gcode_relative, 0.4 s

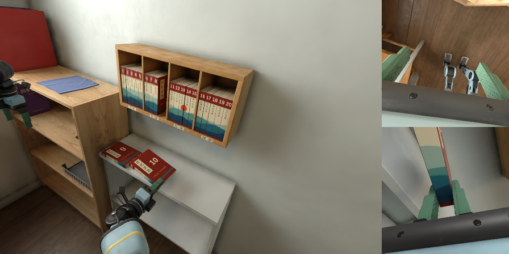R 594 -381 77, 99 -15 -1, -2 -22 97, 22. L 505 248 222, 0 0 -100, 0 -100 0, 110. Base. Camera 128 -628 685, 82 25 -52, 36 -93 12

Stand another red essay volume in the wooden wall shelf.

T1 G91 G1 X4.3 Y39.1 Z96.0 A30.5 B-4.6 C-0.8 S0.0
